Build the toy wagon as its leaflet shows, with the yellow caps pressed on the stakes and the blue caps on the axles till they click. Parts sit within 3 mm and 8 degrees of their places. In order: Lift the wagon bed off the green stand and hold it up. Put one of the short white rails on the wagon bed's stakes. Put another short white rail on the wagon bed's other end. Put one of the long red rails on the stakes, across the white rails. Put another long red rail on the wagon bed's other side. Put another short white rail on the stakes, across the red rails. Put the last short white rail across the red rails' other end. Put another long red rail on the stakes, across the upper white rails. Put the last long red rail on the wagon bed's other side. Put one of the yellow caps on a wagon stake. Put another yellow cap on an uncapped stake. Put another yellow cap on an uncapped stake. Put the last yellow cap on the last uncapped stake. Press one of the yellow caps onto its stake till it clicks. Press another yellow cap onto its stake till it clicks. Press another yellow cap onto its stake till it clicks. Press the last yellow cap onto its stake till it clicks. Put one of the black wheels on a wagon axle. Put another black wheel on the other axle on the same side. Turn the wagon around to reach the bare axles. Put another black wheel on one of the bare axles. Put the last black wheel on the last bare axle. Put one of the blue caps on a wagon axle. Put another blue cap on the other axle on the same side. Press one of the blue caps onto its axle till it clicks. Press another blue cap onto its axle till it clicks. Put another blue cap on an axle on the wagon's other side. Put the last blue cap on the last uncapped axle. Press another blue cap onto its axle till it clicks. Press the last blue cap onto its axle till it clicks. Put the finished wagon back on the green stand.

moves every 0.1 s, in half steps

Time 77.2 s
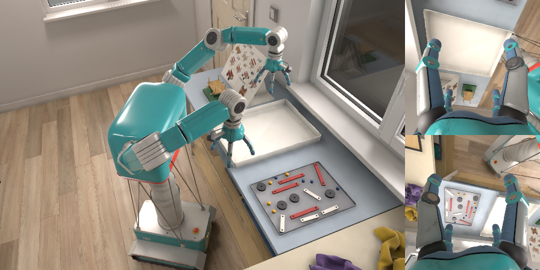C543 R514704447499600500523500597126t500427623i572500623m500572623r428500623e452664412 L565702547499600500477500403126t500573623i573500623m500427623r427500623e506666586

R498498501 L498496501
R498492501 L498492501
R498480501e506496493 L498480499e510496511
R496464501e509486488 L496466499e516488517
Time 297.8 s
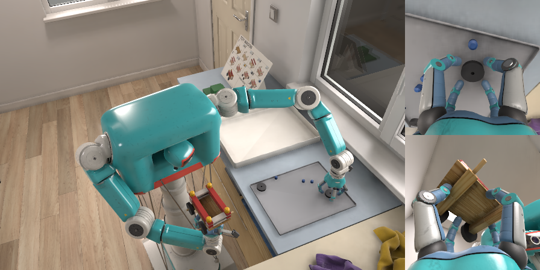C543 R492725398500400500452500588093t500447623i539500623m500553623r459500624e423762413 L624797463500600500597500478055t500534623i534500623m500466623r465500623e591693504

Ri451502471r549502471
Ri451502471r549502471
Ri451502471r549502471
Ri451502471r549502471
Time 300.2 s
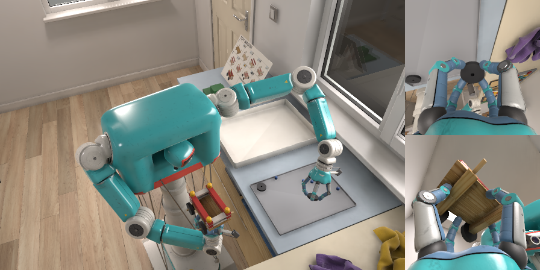C543 R492726398500400500452500588093t500447623i539500623m500553623r459500624e423762413 L592768439474589462586504450038t500526622i526500622m500474622r474500622e589681518

Ri451502471r549502471 L397448443458526520500e498498508
Ri451502471r549502471 L396444449460526519500
Ri451502471r549502471 L394440453460526519500
Ri451502471r549502471 L394440460458526520500
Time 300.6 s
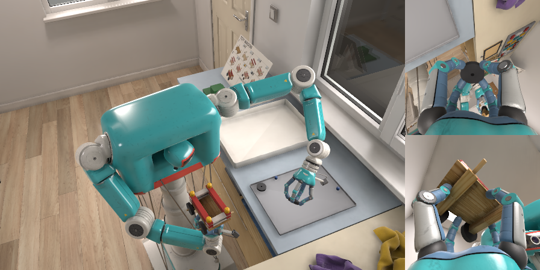C543 R492726398500400500452500588093t500447623i539500623m500553623r459500624e423762413 L569756428453569445575498434038t500526622i526500622m500474622r474500622e589682520

Ri451502471r549502471 L393438466457528522500
Ri451502471r549502471 L390436472457528522500
Ri451502471r549502471 L390436479455528523500
Ri451502471r549502471 L389434488452530522500
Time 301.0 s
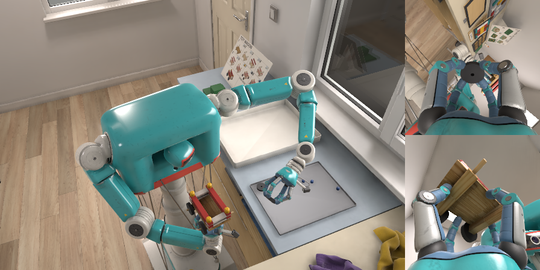C543 R492726398500400500452500588093t500447623i539500623m500553623r459500624e423762413 L545742422431540439561485422038t500526622i526500622m500474622r474500622e589687520

Ri451502471r549502471 L389434495452532522500
Ri451502471r549502471 L390434504451532523500r516501493
Ri451502471r549502471 L390440504455530523500
Ri451502471r549502471 L392452497462524518500e501566454
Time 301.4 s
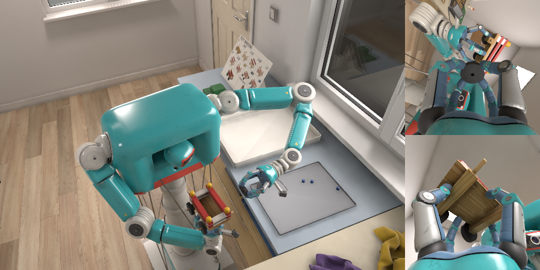C543 R492725399500400500452500588093t500447623i539500623m500553623r459500624e423762413 L520728422415507448547466418038t500526622i526500622m500474622r474500622e590700516

Ri451502471r549502471 L405466487473516513500e499554445
Ri451502471r549502471 L428482478487508506500e497542449
Ri451502471r549502471 L455492482e496526462
Ri451502471r549502471 L481496493e499508484
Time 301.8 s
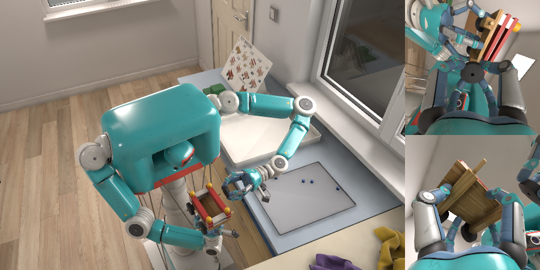C543 R492726398500400500452500588093t500447623i539500623m500553623r459500624e423762413 L507724418412499453544461419038t500526622i526500622m500474622r474500622e590709505

Ri451502471r549502471 Le499500496
Ri451502471r549502471 L498498501
Ri451502471r549502471 L498498501
Ri451502471r549502471
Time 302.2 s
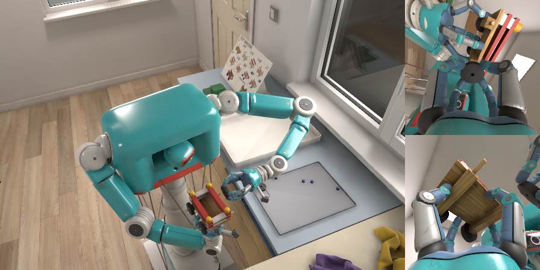C543 R492726398500400500452500588093t500447623i539500623m500553623r459500624e423762413 L507724418412499453544461419038t500526622i526500622m500474622r474500622e590709505

Ri451502471r549502471 L497498499
Ri451502471r549502471 L491496497498500501500
Ri451502471r549502471 L487496494
Ri451502471r549502471 L484496494i483501493m500516494r516501494
